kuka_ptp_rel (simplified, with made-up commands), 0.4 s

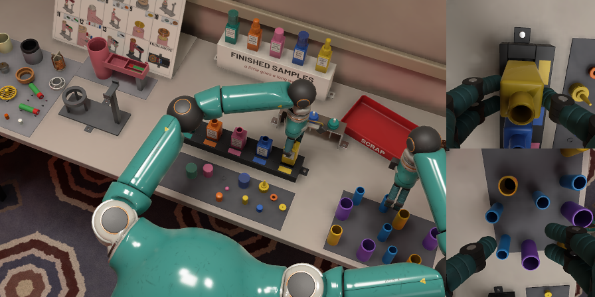R joints 137 102 -80 105 111 -106 -141, 456 -383 179, -1 1 -100, -100 6 1, 47, tips 0 -33 145, 12 31 147, -12 31 147. L joints 136 25 -76 63 -79 97 -114, 552 -85 103, -1 -1 -100, -100 4 1, 33, tips 0 25 145, 12 -24 146, -12 -24 147. Torso joints 283. Base. Camera -407 -204 1520, 52 18 -84, 35 -94 2

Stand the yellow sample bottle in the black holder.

R: GRIP(47.6)
L: PTP_REL {A1 -0.51, A2 -0.11, A3 -0.48, A4 0.47, A5 -0.56, A6 -0.49, A7 0.72}
L: GRIP(17.6)
